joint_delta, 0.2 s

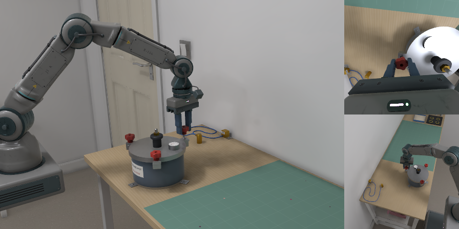R joints 32 36 11 84 -7 60 -120, 581 -243 154, 0 0 -100, -98 -18 0, 33. Torso joints 486. Camera -119 -1379 645, 48 82 -31, 86 -51 -5

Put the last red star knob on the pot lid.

R498503500502499495502495
